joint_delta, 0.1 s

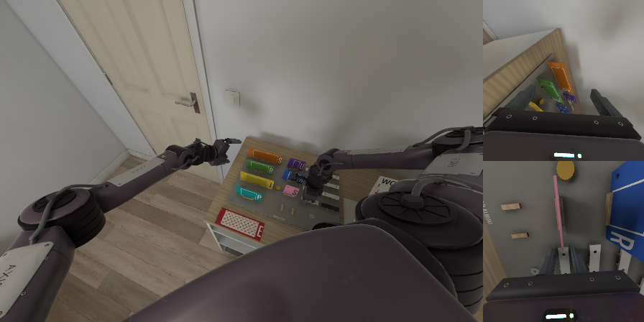R joints 53 84 -100 99 -44 -10 57, 300 -461 28, 0 0 -100, 69 -72 0, 29. L joints 71 2 -102 55 -16 12 -24, 597 -218 184, 23 -80 -55, 5 -56 83, 110. Torso joints 899. Base. Head -26 52. Camera 124 -37 753, 56 -27 -79, -44 -90 0

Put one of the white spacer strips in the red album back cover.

R500500500500500500500471 L500500500500500500500500 B500500500
